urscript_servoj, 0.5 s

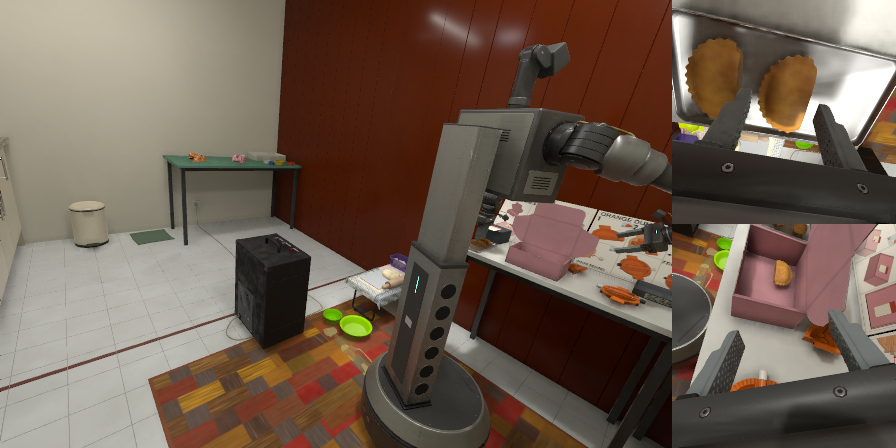R joints 71 34 -79 66 -69 41 -18, 555 -160 219, -24 80 -55, 69 54 48, 80. L joints 77 45 -122 118 -56 -26 91, 358 306 49, -1 0 -100, -91 -41 0, 59. Torso joints 851. Base. Camera -814 -879 514, 29 90 -31, 96 -26 12
servoj([1.2446, 0.5955, -1.3853, 1.1585, -1.1983, 0.7141, -0.3139]) # right
rq_move(70) # right
servoj([1.3383, 0.7807, -2.1307, 2.0545, -0.9766, -0.4611, 1.5961]) # left
rq_move(118) # left
set_torso([0.851])
set_base([0.000, 0.000, 0.0000])

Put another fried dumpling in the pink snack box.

servoj([1.2561, 0.7689, -2.1263, 1.9719, -0.9040, -0.4926, 1.5364]) # left
rq_move(125) # left
set_base([0.000, 0.000, -0.0001])
